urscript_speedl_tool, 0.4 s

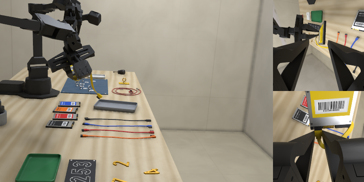R -198 250 1192, 3 79 61, 83 -36 43, 13. L -241 138 1327, 8 65 -76, -2 76 65, 37. Camera 468, 1 23 97, 100 -6 0

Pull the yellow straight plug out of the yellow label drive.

speedl(in_tool([0.003, 0.003, -0.005, -0.02, 0.00, 0.04]), a=5) # right
rq_move(243) # right
speedl(in_tool([0.000, 0.000, 0.000, 0.00, 0.00, 0.00]), a=5) # left
rq_move(114) # left
